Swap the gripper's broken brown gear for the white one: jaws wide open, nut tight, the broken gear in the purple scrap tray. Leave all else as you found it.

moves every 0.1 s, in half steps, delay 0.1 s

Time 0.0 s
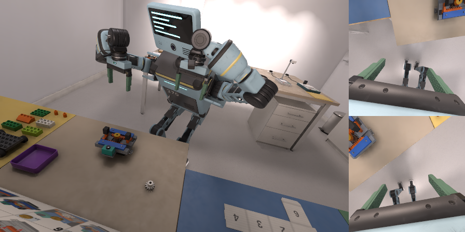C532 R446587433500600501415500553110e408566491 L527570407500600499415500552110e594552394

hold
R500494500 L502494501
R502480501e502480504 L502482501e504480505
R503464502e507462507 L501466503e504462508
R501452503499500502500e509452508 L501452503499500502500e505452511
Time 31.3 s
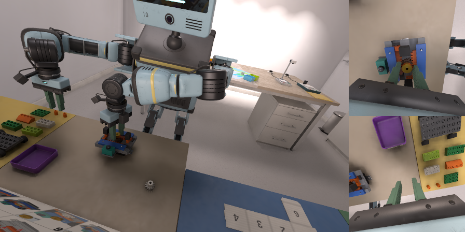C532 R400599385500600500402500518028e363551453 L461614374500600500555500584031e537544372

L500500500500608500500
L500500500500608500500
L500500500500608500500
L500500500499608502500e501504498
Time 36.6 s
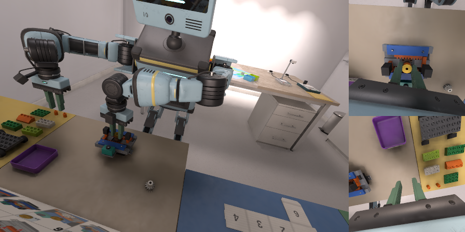C532 R400599385500600500402500518028e363551453 L460613374500600500594500465023e537548371

L502500501501392498500
L502500501501392498500
L502500501501392498500
L500498500501392498500
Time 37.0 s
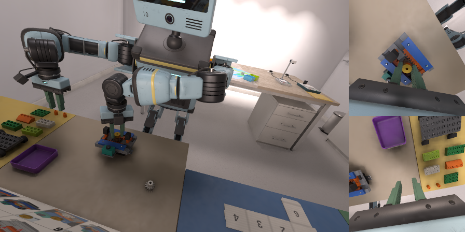C532 R400599385500600500402500518028e363551453 L461613374500600500585500553023e537545371

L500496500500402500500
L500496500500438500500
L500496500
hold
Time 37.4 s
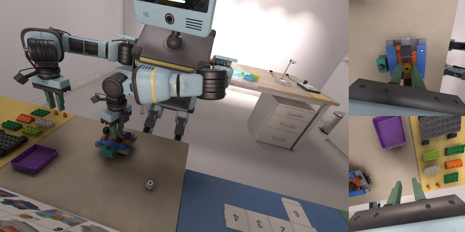C532 R400599385500600500402500518028e363551453 L461613374500600500543500591023e537543372

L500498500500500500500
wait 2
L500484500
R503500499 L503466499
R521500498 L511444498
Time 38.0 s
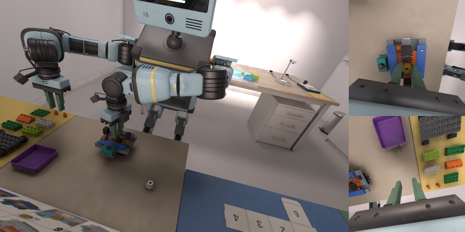C532 R400599385500600500402500518028e363551453 L461611374500600500542500591023e537543372

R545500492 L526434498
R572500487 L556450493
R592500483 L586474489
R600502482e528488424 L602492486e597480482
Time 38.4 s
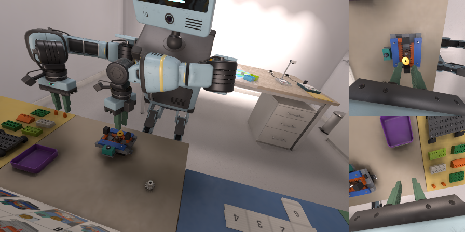C532 R409599383500600500402500518028e365551447 L467599373500600499542501591020e544536370

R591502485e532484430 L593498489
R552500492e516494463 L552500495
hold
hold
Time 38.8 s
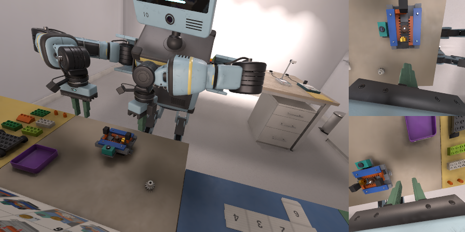C532 R426599380499600500402499518028e370549434 L485598371499600500542501591000e561533368

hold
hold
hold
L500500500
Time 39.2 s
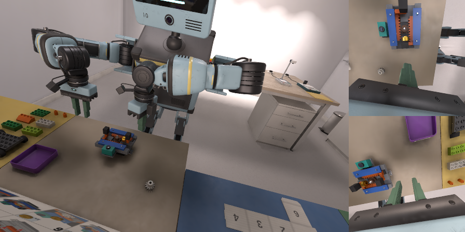C532 R426599380500600500402500518028e370549434 L484598371500600500542500591000e561533368

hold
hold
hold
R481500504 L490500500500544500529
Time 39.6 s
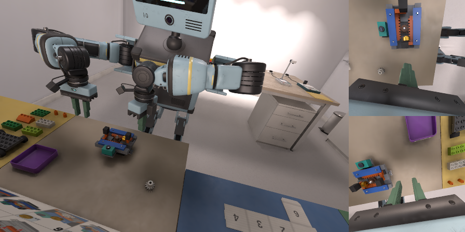C532 R426599380500600500402500518028e370549434 L485598371500600500542500591000e561533368

R458500508 L477500501500590500500
R442502511 L472502502500606500500
R434502511 L472502502500606500500
R442502511 L470502501499608502500
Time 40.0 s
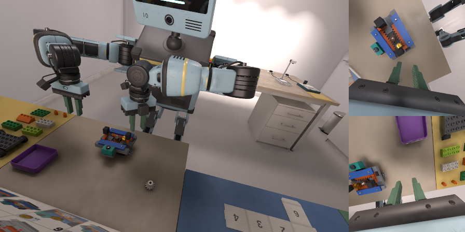C532 R416600382500600500402500518028e367550440 L480598371500600500587500549029e558536367

R455502508 L467502502499610502500
R478500504 L468504500499608502500
L468508500499608502500e471514504
L473512501500608500500e472510505
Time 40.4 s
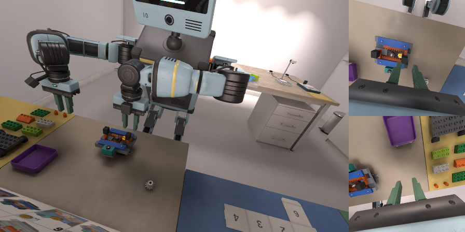C532 R409600383500600500402500518028e365551447 L473599371500600500596500470029e551541367

R500500500 L476514500500608500500e473518503
Re500496500 L480516501499608502500e482520502
L487516501499608502500
L493516500499608502500
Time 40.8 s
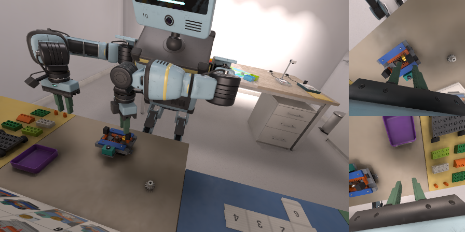C532 R409599383500600500402500518028e365551447 L468602371500600500545500411029e546545368

L494520501500600500500
L496510499500562500500
hold
L500500500499504502500
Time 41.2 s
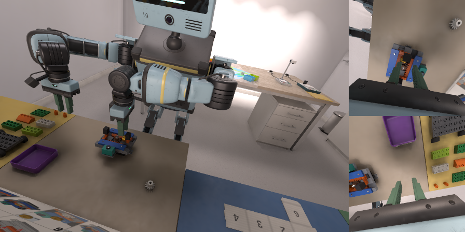C532 R409600383500600500402500518028e365551447 L467605371501600500488500401029e544548368

hold
hold
L499512504511498498500
L499524509519498496500
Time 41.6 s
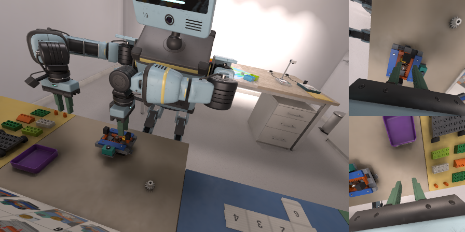C532 R409600383500600500402500518028e365551447 L467605372500600500488500401029e545548368

L499532509522500496500
L502532508521500498500
L503530507514500497500
L502526504
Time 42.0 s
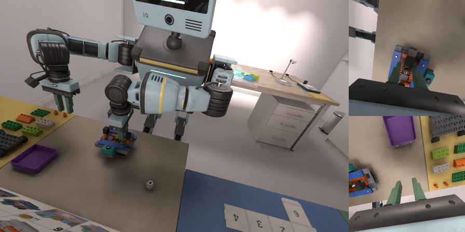C532 R409600383500600500402500518028e365551447 L467612373502599516489517402029e543555368

L499522504
L501518503
hold
L500504500
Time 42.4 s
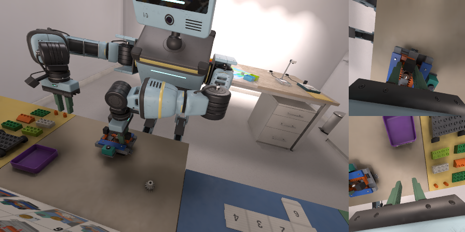C532 R409600383500600500402500518028e365551447 L467616374503598517488517402029e543558368

L500502500500500500471
hold
hold
hold
hold
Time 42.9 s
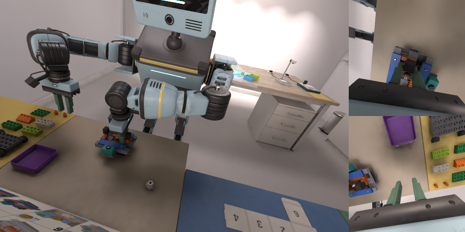C532 R409600383500600500402500518028e365551447 L467616374503598517488518402023e543558368

hold
L496496499499500502500
L494490498501500503500
L493474500
L494460498
L497450498
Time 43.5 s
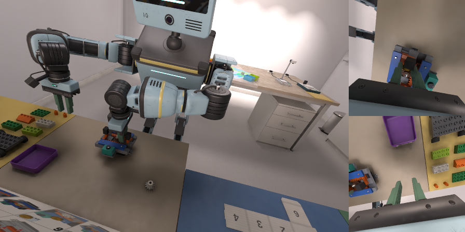C532 R409600383500600500402500518028e365551447 L466614374502598518488518402023e543557368

L499448497500502500500
L509450494497512501500
L523454492493528500500
L548472487489544502500
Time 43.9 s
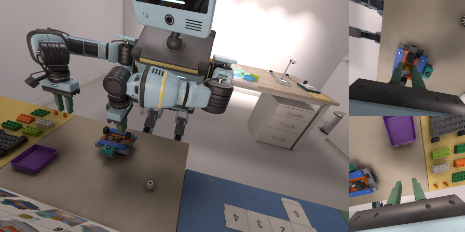C532 R409600383500600500402500518028e365551447 L466604374502599517486517402023e543551368

L570490483487556505500
L582502479484570501500
L580506480479582495500
L574518481471590490500e557480495
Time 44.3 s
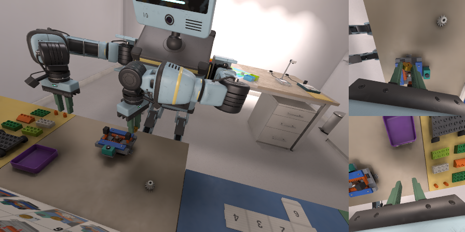C532 R409600383500600500402500518028e365551447 L480600370505600505446506416023e555548366

L565530484466590486500
L550546488456586482500
L530558492449576482500
L513562495446562487500
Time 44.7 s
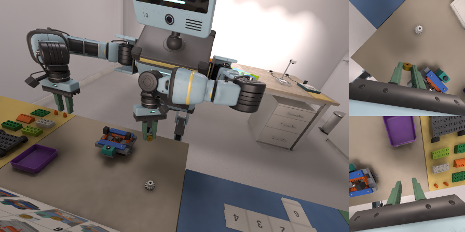C532 R409600383500600500402500518028e365551447 L494606366508596474406499467023e565545365

L504560498446550494500
L501560498452534499500
L500558500460518502500
L497546501471506504500
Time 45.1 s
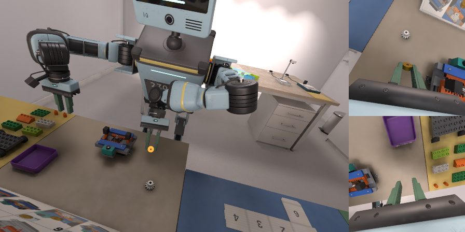C532 R409600383500600500402500518028e365551447 L496619365497578437400501505023e561548365

L497532501482502502500
L500524500490500500500
L500518500497500501517
L501510498
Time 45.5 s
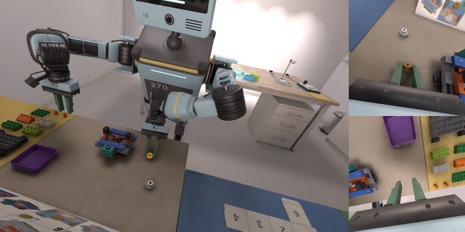C532 R409600383500600500402500518028e365551447 L496628365494567426400500509023e554555365

hold
hold
L503502499503498499500
L501500498513498499500
